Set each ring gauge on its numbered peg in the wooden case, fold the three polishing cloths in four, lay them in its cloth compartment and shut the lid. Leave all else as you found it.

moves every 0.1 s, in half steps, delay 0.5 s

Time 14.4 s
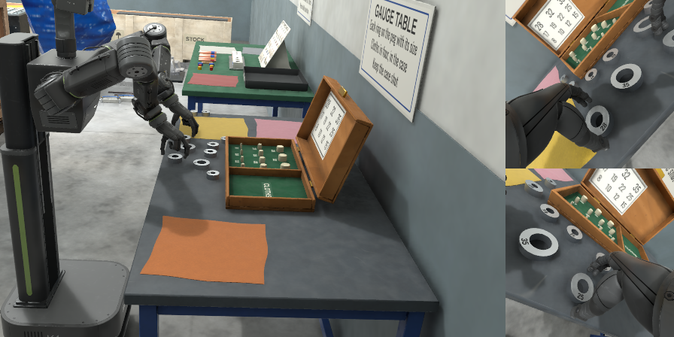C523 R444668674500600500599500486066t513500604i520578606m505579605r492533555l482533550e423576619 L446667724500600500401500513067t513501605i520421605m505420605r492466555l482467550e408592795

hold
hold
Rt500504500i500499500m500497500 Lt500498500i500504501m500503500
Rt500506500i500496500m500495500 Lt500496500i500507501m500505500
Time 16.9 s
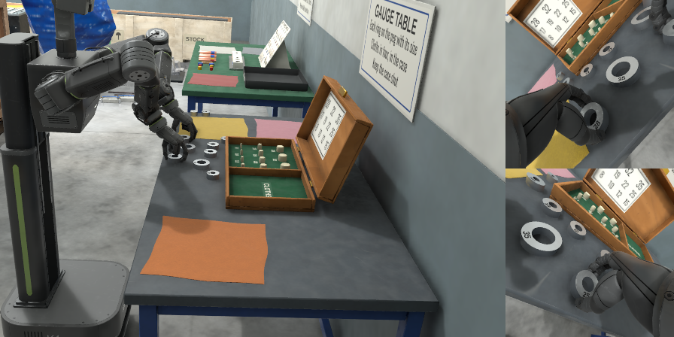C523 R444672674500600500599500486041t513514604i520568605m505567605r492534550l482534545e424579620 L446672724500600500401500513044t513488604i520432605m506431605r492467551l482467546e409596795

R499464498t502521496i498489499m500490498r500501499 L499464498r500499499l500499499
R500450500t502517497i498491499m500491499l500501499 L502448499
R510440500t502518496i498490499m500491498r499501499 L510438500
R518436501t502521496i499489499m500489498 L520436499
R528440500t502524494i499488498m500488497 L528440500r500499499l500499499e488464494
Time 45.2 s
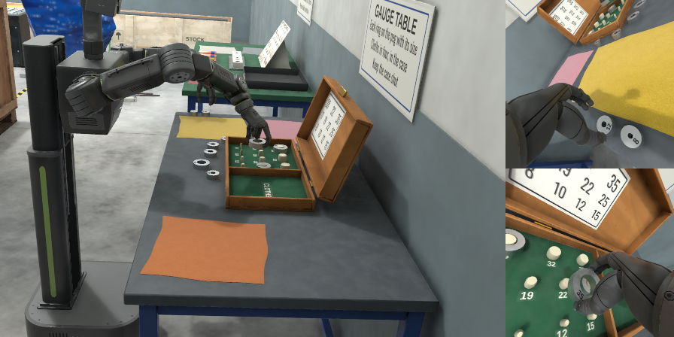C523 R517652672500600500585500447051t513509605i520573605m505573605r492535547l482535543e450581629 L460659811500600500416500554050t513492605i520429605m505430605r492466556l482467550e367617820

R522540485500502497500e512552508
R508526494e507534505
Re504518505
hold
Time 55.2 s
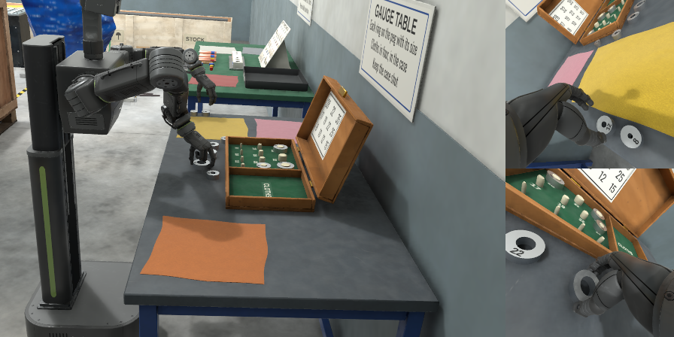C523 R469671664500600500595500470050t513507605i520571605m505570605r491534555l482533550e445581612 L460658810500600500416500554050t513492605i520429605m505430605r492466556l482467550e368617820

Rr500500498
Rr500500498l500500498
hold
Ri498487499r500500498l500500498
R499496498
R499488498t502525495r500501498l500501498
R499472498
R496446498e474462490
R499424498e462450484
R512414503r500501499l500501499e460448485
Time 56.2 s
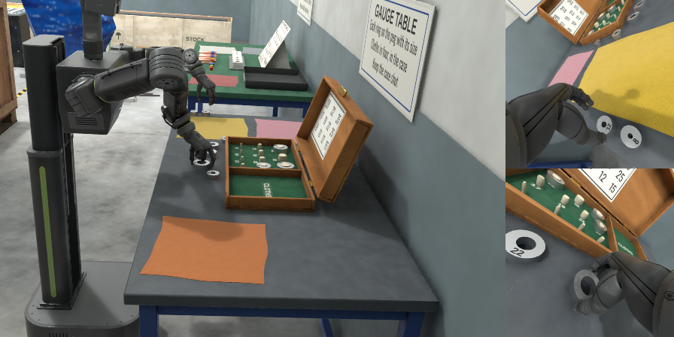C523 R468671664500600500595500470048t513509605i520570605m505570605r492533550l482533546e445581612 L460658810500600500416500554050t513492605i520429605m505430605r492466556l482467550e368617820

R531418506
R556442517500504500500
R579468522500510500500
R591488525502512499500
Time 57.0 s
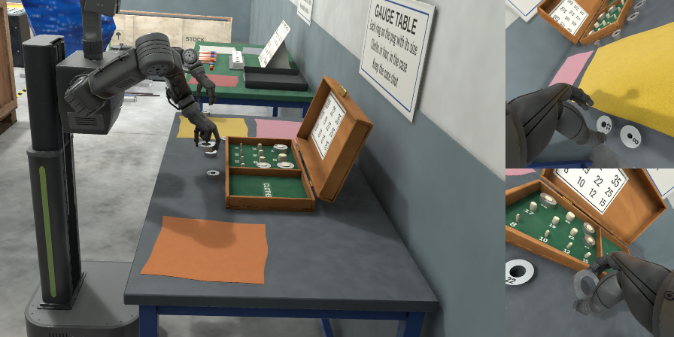C523 R473654665500600500595500469048t513509604i520570605m505570605r492535548l481535543e438570609 L460658810500600500416500554050t513492605i520429605m505430605r492466556l482467550e368617820

R595498527500510497500e530530558
R597498526500510497500e532536559
R597498526500510497500t500525495r500501499e531542562
R595498524500512497500e529546566
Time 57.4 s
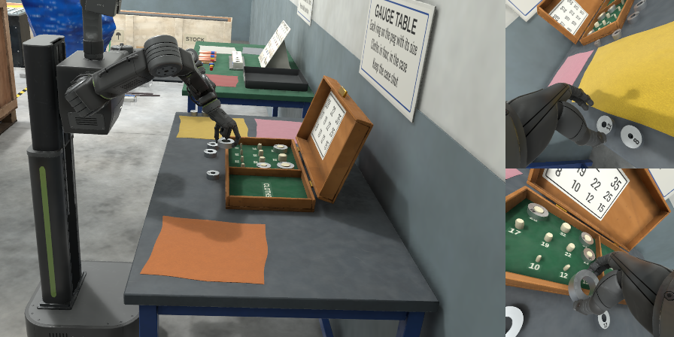C523 R490653670499600500593501462048t513509604i520570605m505570605r492535547l481535543e443573616 L460658811500600500416500554050t513492605i520429605m505430605r492466556l482467550e368617820

R597498526500512497500e527554573
R595498527500512497500e525562583
R592502526500512497500
R579520522
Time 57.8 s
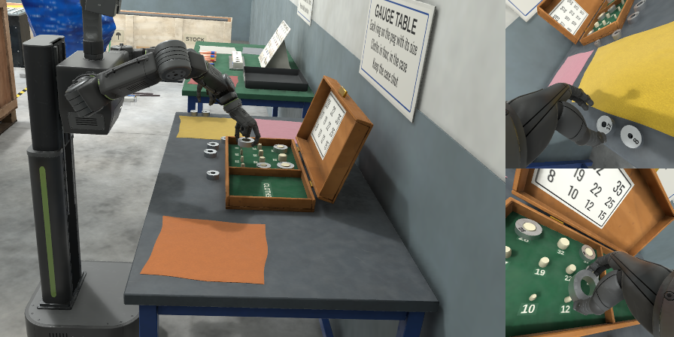C523 R507652675499600500590501456048t513509604i520570605m505570605r492535547l481535543e448578626 L460658811500600500416500554050t513492605i520429605m505430605r492466556l482467550e368617820

R564538516e512592577
R540546509e509584554
R522540503500502497500
R507526499
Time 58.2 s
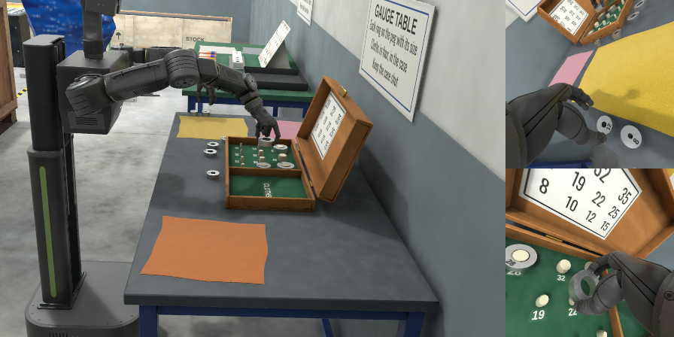C523 R525652680499600500586501450048t512509604i520570605m505570605r492536547l481535543e453587638 L460658810500600500416500554050t513492605i520429605m505430605r492466556l482467550e368617820

hold
hold
R498498497500500497500
hold
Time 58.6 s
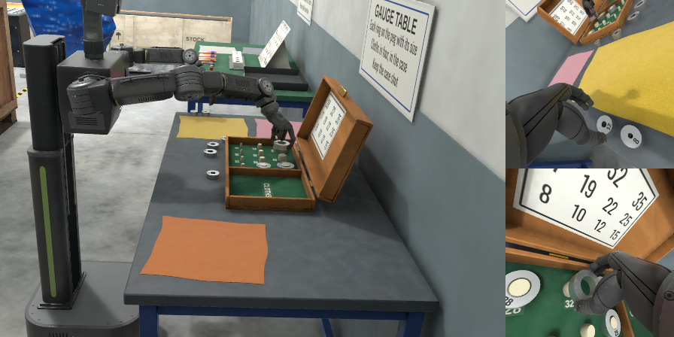C523 R537657684499600500585501447048t512509604i520570605m505570605r492536547l481535543e456601651 L460659811500600500416500554050t513492605i520429605m505430605r492466556l482467550e367617820

hold
hold
R496500498
R496502498
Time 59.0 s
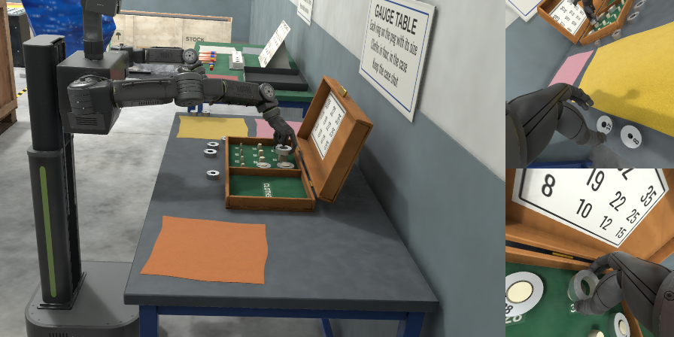C523 R539661684500600500584500446048t512509604i520570605m505570605r492536547l481535543e456605653 L460658810500600500416500554050t513492605i520429605m505430605r492466556l482467550e367617820

R498504497e501518502
R498506497
R498508497
R496510498
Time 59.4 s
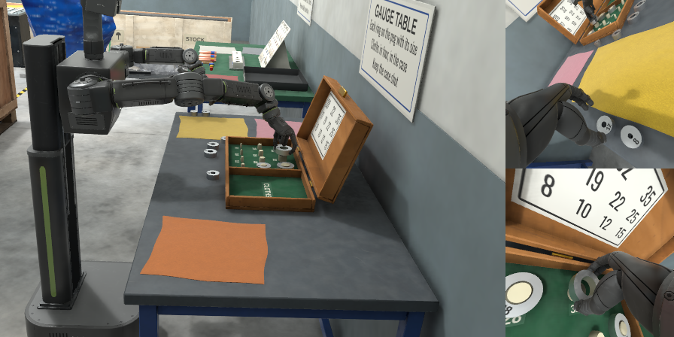C523 R539661684501600500584500446048t512509604i520570605m505570605r492536547l481535543e456605653 L460658810500600500416500554050t513492605i520429605m505430605r492466556l482467550e367617820

R496508498
R496508498e501522502
R498508497
R496510495t502525496
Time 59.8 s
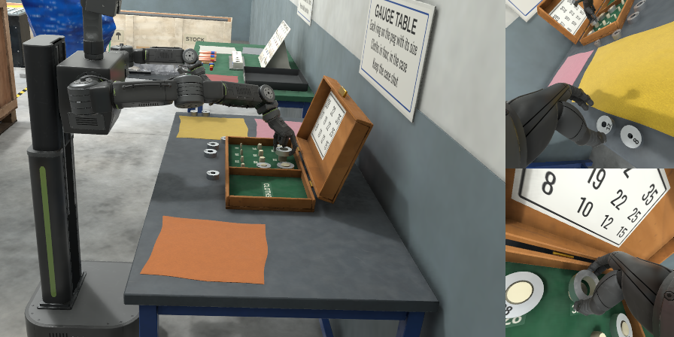C523 R539662684501600500584500446048t512509604i520570605m505570605r492536547l481535543e456607653 L460658811500600500416500554050t513492605i520429605m505430605r492466556l482467550e367617820

R496510495
R496510498
R496510498e499520506 Le503496500
R496508498
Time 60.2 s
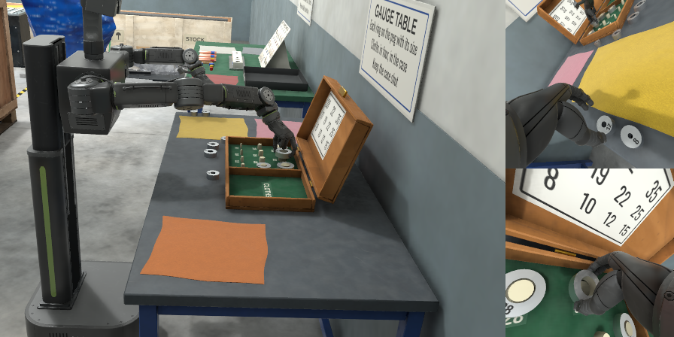C523 R539664684500600500584500446048t512509604i520570605m505570605r492536547l481535543e456609653 L460658811500600500416500554050t513492605i520429605m505430605r492466556l482467550e367617820

R498508497
hold
R498502497
hold
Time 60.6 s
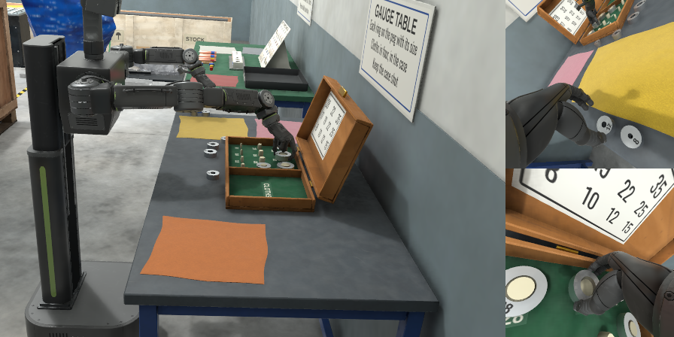C523 R539667684501600500584500446048t513509605i520570605m505570605r492536547l481535543e456611652 L460658810500600500416500554050t513492605i520429605m505430605r492466556l482467550e367617820

hold
hold
Rt501514499i500494500m500494500
Rt500499500i500499500m500499500
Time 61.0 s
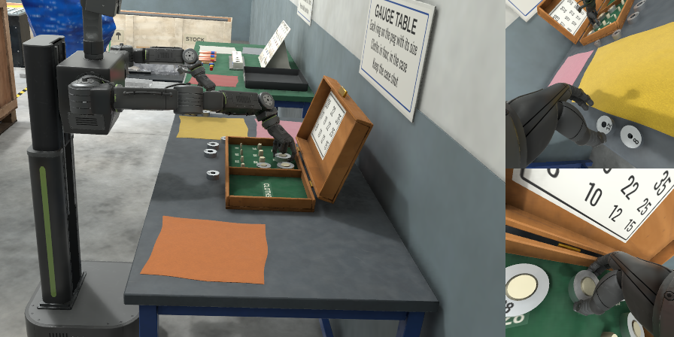C523 R539668684500600500584500446048t512508605i520569605m505569605r492536547l481535543e456614652 L460658810500600500416500554050t513492605i520429605m505430605r492466556l482467550e367617820

Ri500501500m500501500
Rt500499500i500502500m500502500
R496500498t500499500i500502500m500502500
Rt500498500i500503500m500503500
Rt500497500m500503500
Rr500499502l500499502
Rt500499500r500499503l501498503
Rt500501500r500497504l501498505
Rr500499505l500500503
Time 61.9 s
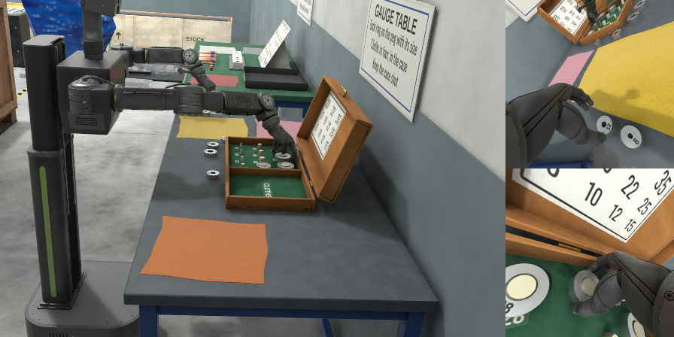C523 R539669684501600500584500446054t512505605i520572605m505572605r492536547l481535543e456614652 L460658811500600500416500554050t513492605i520429605m505430605r492466556l482467550e368617820

Rl500500503
Rr500501503l500499502
Rr500500502l501499502
Rr500500502
hold
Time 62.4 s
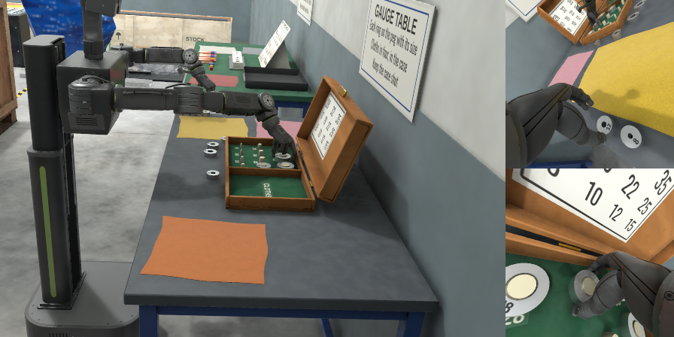C523 R539669684501600500584500446058t512503605i520574605m505574605r492534550l482533547e456614652 L460658810500600500416500554050t513492605i520429605m505430605r492466556l482467550e368617820

R495498497
hold
R495498497
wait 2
R496486498e500506503 Le503500500
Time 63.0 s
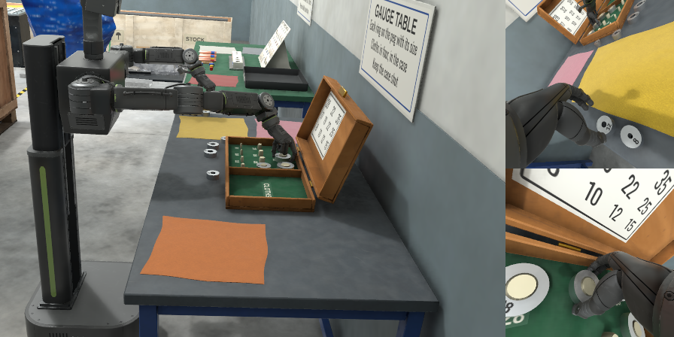C523 R539669684501600500584500446057t512504605i520574605m505574605r492534555l482532550e456614652 L460658811500600500416500554050t513492605i520429605m505430605r492466556l482467550e368617820

R496470498
R496442498
R492422499
R464424503e500434467
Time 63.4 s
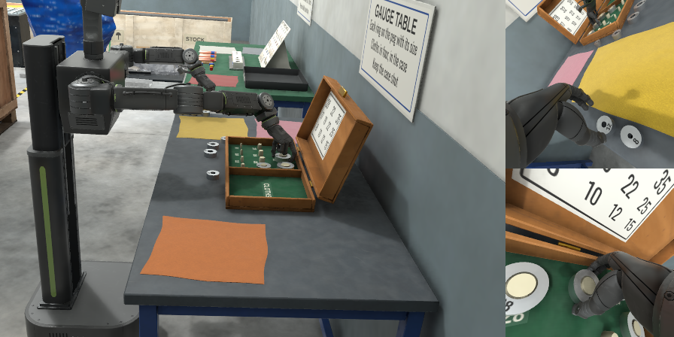C523 R539669684501600500584500446057t512504605i520574605m505574605r492534555l482532550e457613652 L460658810500600500416500554050t513492605i520429605m505430605r492466556l482467550e368617820

R433442505e499420447
R407468505e491410441
R393486506500500503500e484412454
R388494507e476408473
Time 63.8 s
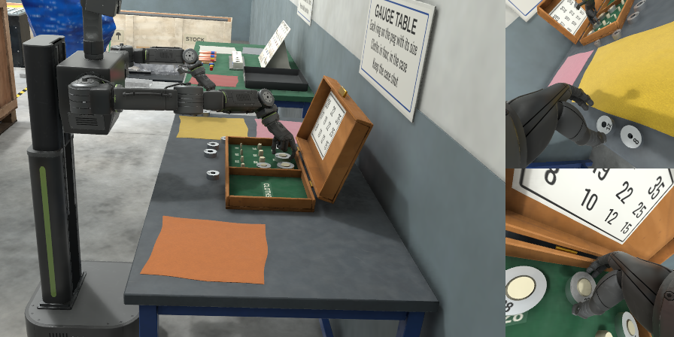C523 R539664684501600500584500446057t512504605i520574605m505574605r492534555l482532550e457612651 L460658810500600500416500554050t513492605i520429605m505430605r492466556l482467550e368617820

R385498507e475418484
R387498505e472422494
R388500507e472432500
R388498507e474444503
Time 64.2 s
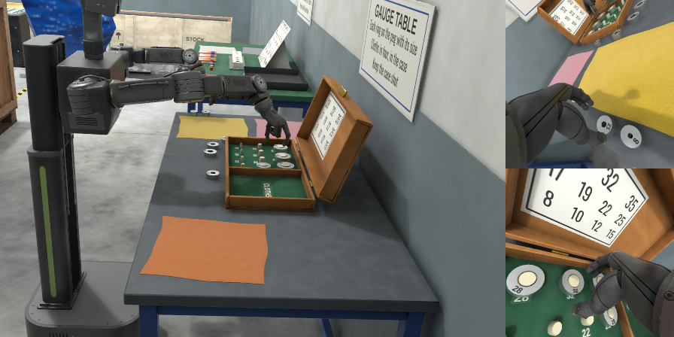C523 R530653685502600500584499446057t512504605i520574605m505574605r492534555l482532550e456599642 L460658811500600500416500554050t513492605i520429605m505430605r492466556l482467550e367617820

R388498510e472446510
R388498510e468446518
R389500508e471452521
R397514508
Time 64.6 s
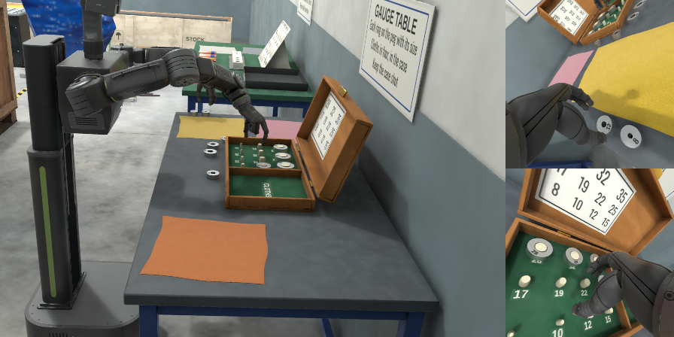C523 R511653687502600500585499447057t512504605i520574605m505574605r492534555l482532550e452584638 L460658811500600500416500554050t513492605i520429605m505430605r492466556l482467550e368617820

R411528507
R437538504
R463536501
R482524499500500503500
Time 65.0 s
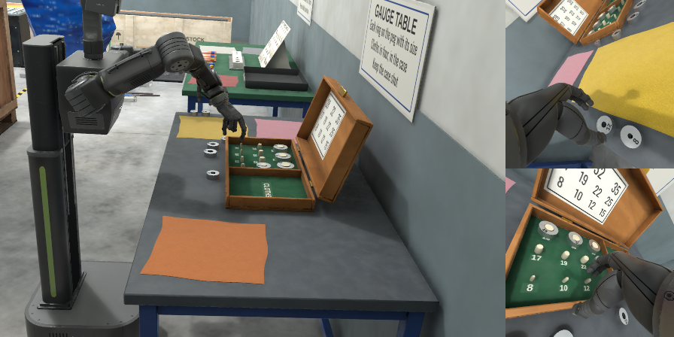C523 R491652689502600500585499447057t512504605i520574605m505574605r492534555l482532550e447573638 L460658810500600500416500554050t513492605i520429605m505430605r492466556l482467550e368617820

hold
hold
hold
hold
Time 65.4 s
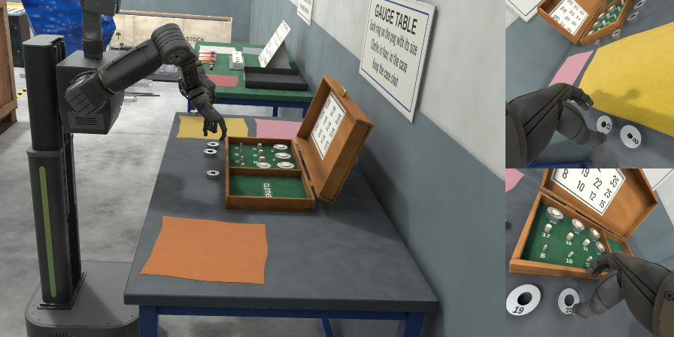C523 R476656691501600500584499446057t512504605i520574605m505574605r492534555l482532550e444569642 L460658810500600500416500554050t513492605i520429605m505430605r492466556l482467550e368617820

hold
hold
R499500498
hold
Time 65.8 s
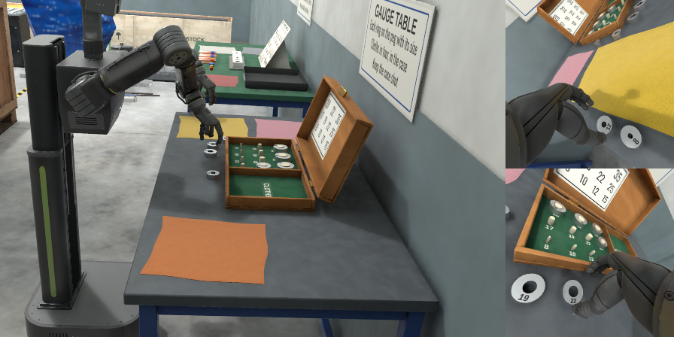C523 R474659691500600500584500446057t512504605i520574605m505574605r492534555l482532550e445570643 L460658810500600500416500554050t513492605i520429605m505430605r492466556l482467550e368617820

R500500500
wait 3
R498504497t500502500i500499500m500499500
R498512497t500505500i500497500m500497500
R498528497t500501500i500499500m500499500
R499538498
R499546498
R499546498
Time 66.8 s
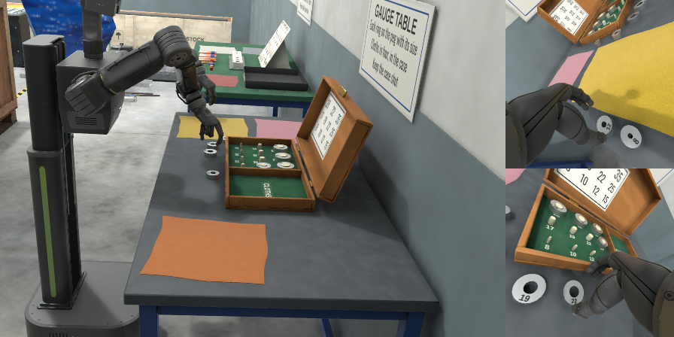C523 R474659691500600500584500446057t512504605i520574605m505574605r492534555l482532550e445571643 L460658811500600500416500554050t513492605i520429605m505430605r492466556l482467550e368617820

R499538498
R499526498
R499514498
hold
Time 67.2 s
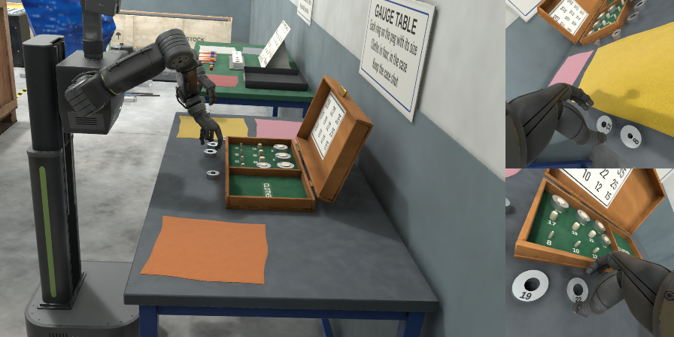C523 R474664691500600500584500446054t512506605i520572605m505573605r492534555l482532550e447573644 L460658810500600500416500554050t513492605i520429605m505430605r492466556l482467550e368617820

hold
hold
Rt500502500i500497500m500497500
Rt500504500i500495500m500495500
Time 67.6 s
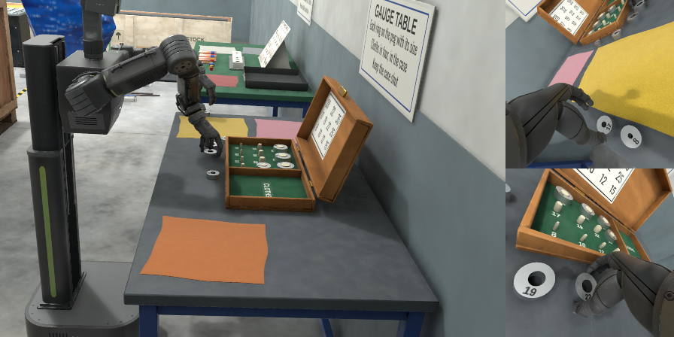C523 R474671691500600500584500446054t512506605i520573605m505573605r492534555l482532550e449577647 L460658810500600500416500554050t513492605i520429605m505430605r492466556l482467550e368617820

Ri500495500
Rt500504500i500495500m500495500
Rt500504500i500495500m500495500
Rt500504500i500495500m500495500
Rt500504500i499500500m500495500
Ri500498499m500498499
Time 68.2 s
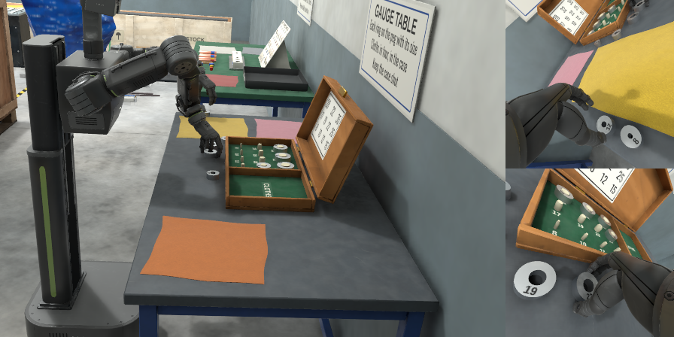C523 R474671691500600500584500446049t512508605i520569605m505570605r492534555l482532550e449578647 L460658811500600500416500554050t513492605i520429605m505430605r492466556l482467550e368617820

Rt501514498i499493499m500494498r500500498l500501499
Rt502523495i499488498m500490496l500500498
Rt502524494i499488498m500489496r500500497
Rt502521495i499488498m500489497l501500498
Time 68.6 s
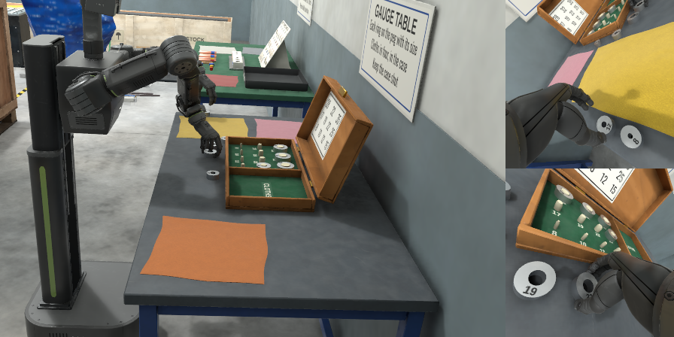C523 R474671691500600500584500446042t512511605i520566605m505564606r492534555l482532550e449578647 L460658810500600500416500554050t513492605i520429605m505430605r492466556l482467550e368617820

Rt501517497i499490499m500491498r500500498l501500498
Rr500500498
Rr500500498l500500498
Rr500500498l500500498
R498496497500502500500
R498488497r500500498l500501498
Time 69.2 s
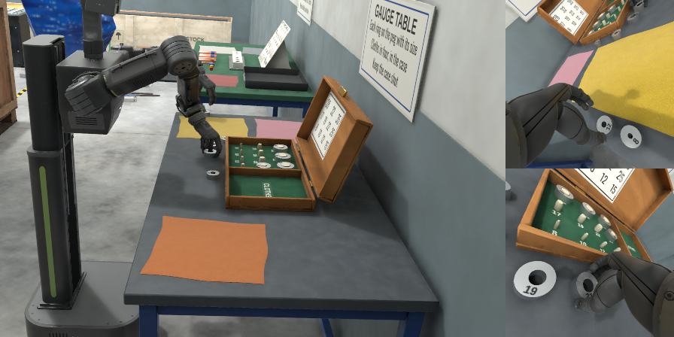C523 R474671691500600500584500446038t513513604i520564605m505564605r492534552l483533547e449578647 L460658810500600500416500554050t513492605i520429605m505430605r492466556l482467550e368617820

R499474498
R499450498e483468491
R499430498r499501499l500501499
R508416494t501519496i499490498
R521416488500498500500t501522496i499489498m500490498
R546438481500490500500t501524494i499487497m500489497r500501499l500501500
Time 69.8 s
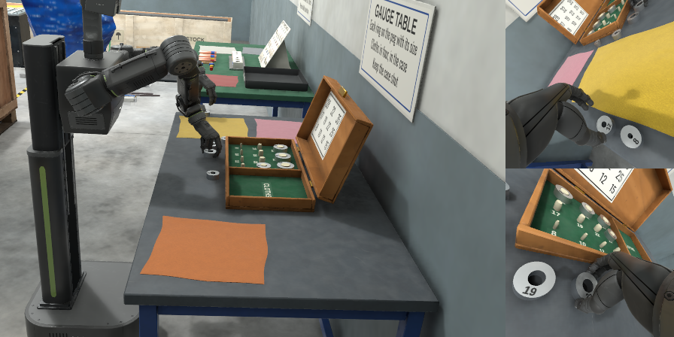C523 R474671691500600500584500446039t513512604i520564606m505563605r492534549l482533544e449578647 L460658811500600500416500554050t513492605i520429605m505430605r492466556l482467550e368617820

R567466475500482500500t502525494m500488497
R580486470500478500500r500501499
R585494466502478499500r500501500
R587496465502480499500
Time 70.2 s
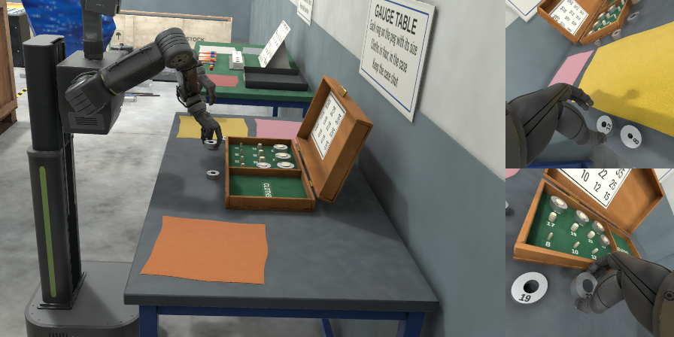C523 R474661691500600500584500446039t513512604i520564606m505563605r492535548l482534543e445571644 L460658811500600500416500554050t513492605i520429605m505430605r492466556l482467550e368617820

R588498466500480497500e519540457
R588500466500480497500
R588500466500478497500
R585500466500478497500
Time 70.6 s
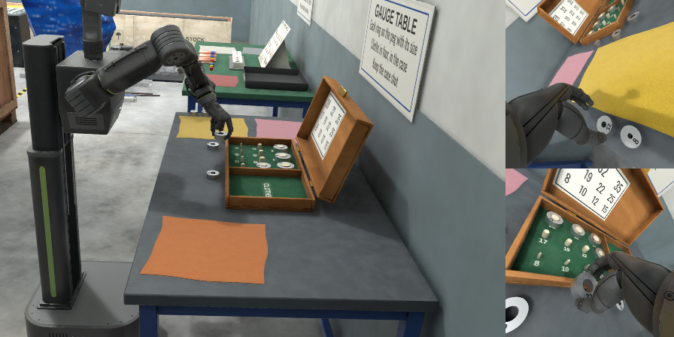C523 R485653687499600500588501453038t512513604i521564605m505563605r492535547l482535543e445570636 L460658810500600500416500554050t513492605i520429605m505430605r492466556l482467550e368617820

R579502468500478497500
R567522472502484499500e521552481
R554540478e524562489
R536546484
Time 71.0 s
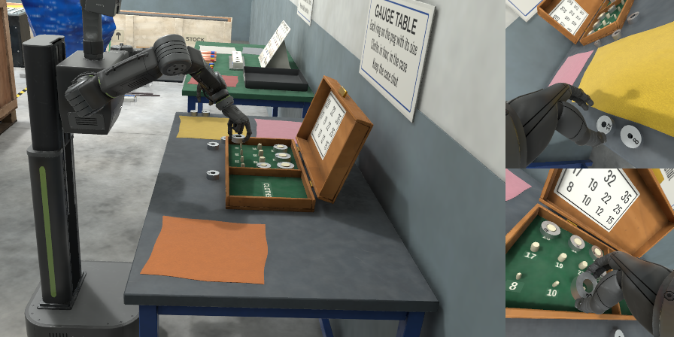C523 R500653682499600500593501464038t512513604i521564605m505563605r492536547l482535543e447576628 L460658810500600500416500554050t513492605i520429605m505430605r492466556l482467550e368617820

R520538489
R508522497
hold
hold
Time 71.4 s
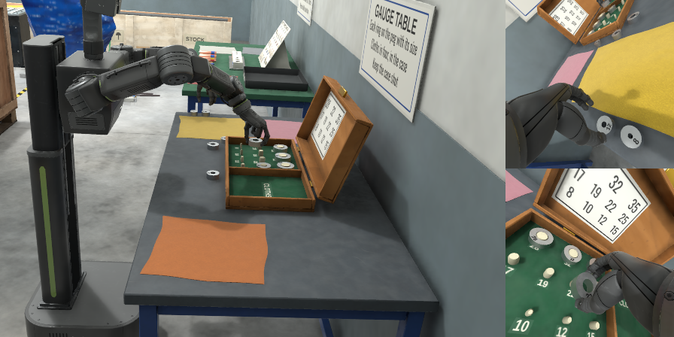C523 R515654677499600500597500476038t512513604i521564605m505563605r492536547l482535543e450582624 L460658810500600500416500554050t513492605i520429605m505430605r492466556l482467550e368617820

hold
hold
R499500498
R500504500
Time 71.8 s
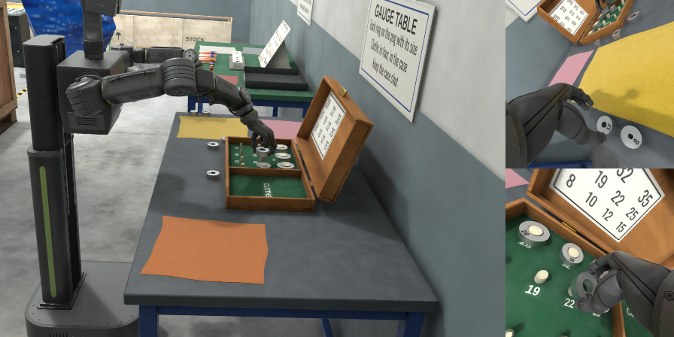C523 R520661675500600500597501478038t512513604i521564605m505563605r492536547l482535543e453589624 L460658810500600500416500554050t513492605i520429605m505430605r492466556l482467550e368617820

R500506500
R500506500
R499506498
R497508500
R496510498
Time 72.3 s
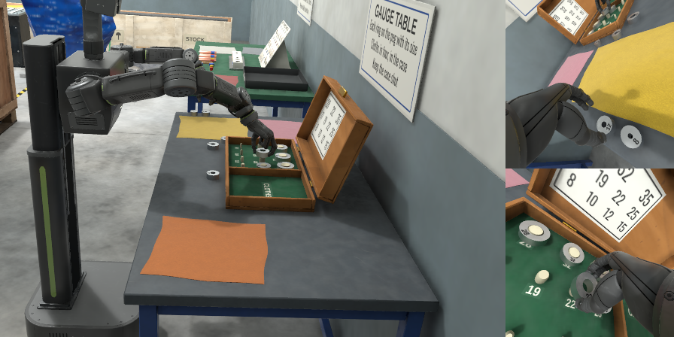C523 R520661675500600500597500478038t512513604i521564605m505563605r492536547l482535543e453590624 L460658810500600500416500554050t513492605i520429605m505430605r492466556l482467550e368617820

R498510497
R498510497
R499510498
R499510498
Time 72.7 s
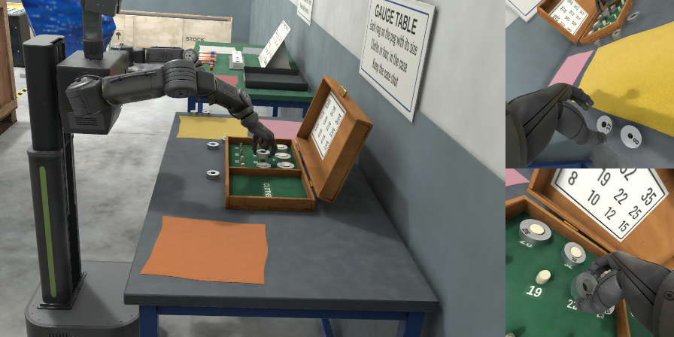C523 R521663675500600500597500478038t512513604i521564605m505563605r492536547l482535543e453590624 L460658811500600500416500554050t513492605i520429605m505430605r492466556l482467550e368617820

R499510498
R499510498t504525494i498487497m500488496
R499510498
R499508498
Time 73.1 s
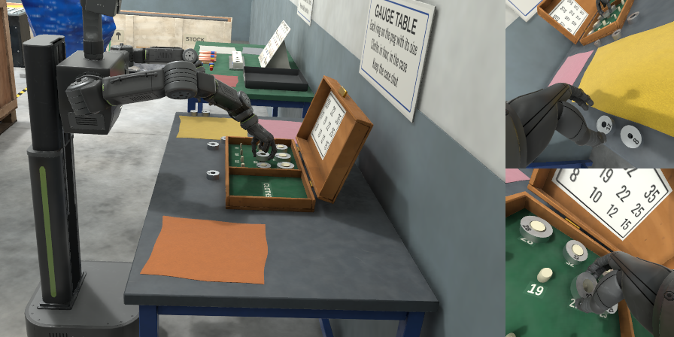C523 R521665675500600500597500478038t512513604i521564605m505563605r492536547l482535543e453592625 L460658810500600500416500554050t513492605i520429605m505430605r492466556l482467550e368617820

R497506500
hold
hold
Rt501519496i499490498m500492497
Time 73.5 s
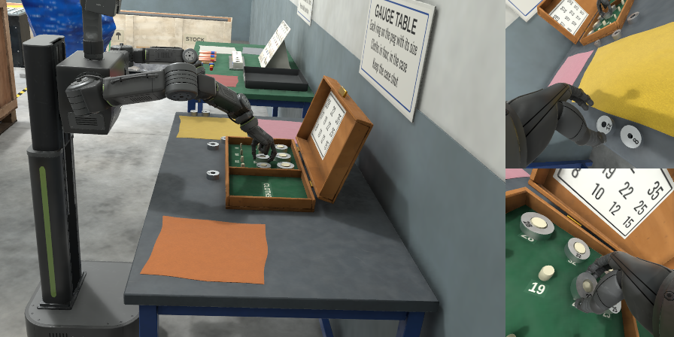C523 R521667675500600500597500477038t513512604i520563605m505563605r492536547l482535543e454593625 L460658810500600500416500554050t513492605i520429605m505430605r492466556l482467550e368617820

Rt500507499i500497499m500497499
Rt500499500i500501500m500501500
R499500498t500499500i500501500m500501500
Rt500498500i500502500m500502500
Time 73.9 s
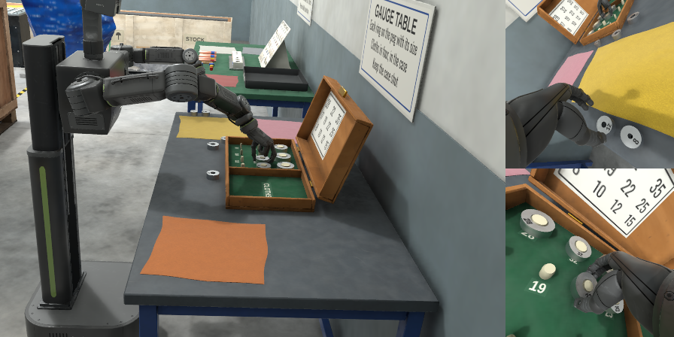C523 R521668675500600500597500478038t514512605i520564605m505563605r492536547l482535543e454593625 L460658810500600500416500554050t513492605i520429605m505430605r492466556l482467550e368617820

Rt501498500i500502500m500502500
Rt501496500i500504500m500504500
Ri500503500m500503500
Rt500499500m500503500r500499502l500499501
Rt499501500r500499503l500498504
Rt499502500r500497504l500499503
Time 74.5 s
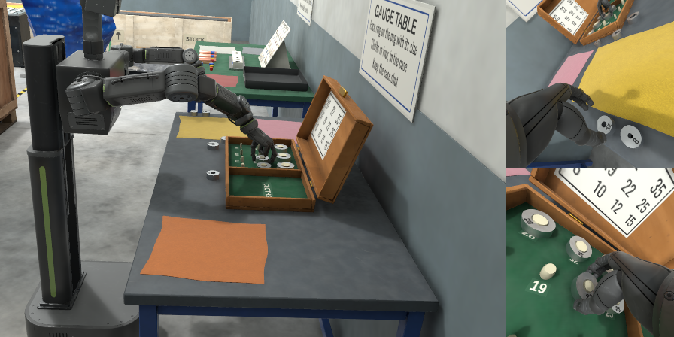C523 R521669675500600501597500478044t513509604i520566605m505565605r492536547l482535543e454594625 L460658811500600500416500554050t513492605i520429605m505430605r492466556l482467550e368617820

Rt499502500r500499505l501499505
Rt499502500
Rr500501503l501499502
R498496497r500500502l500500501
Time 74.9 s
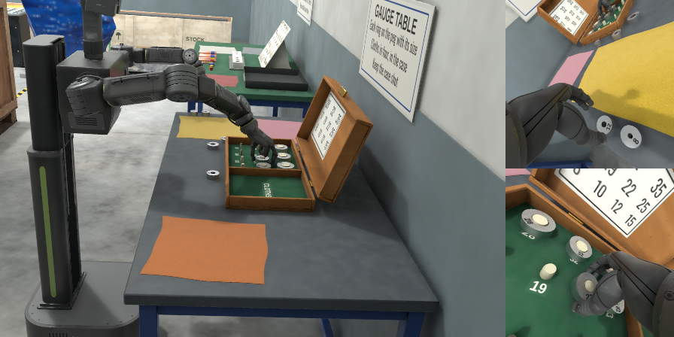C523 R521669675500600500597500478049t514507604i520569605m505569605r492535549l482534544e454594625 L460658810500600500416500554050t513492605i520429605m505430605r492466556l482467550e368617820

R498486497l500500501
R496470498
R496442498
R493420495
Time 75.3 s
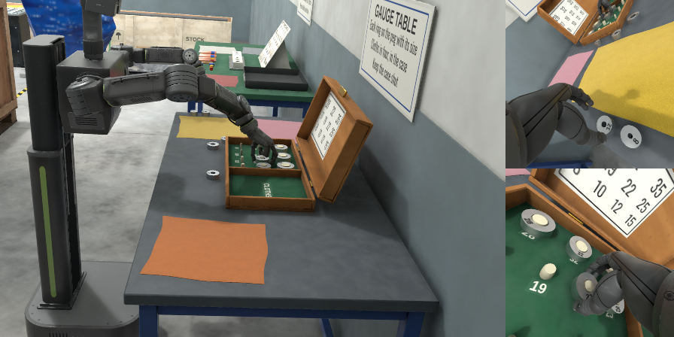C523 R521669675500600500597500478048t513509604i520569605m505569605r492534554l482533549e454594625 L460658811500600500416500554050t513492605i520429605m505430605r492466556l482467550e368617820

R480424485500508500500
R466444473500518500500
R449470458498528501500
R436486448498536501500
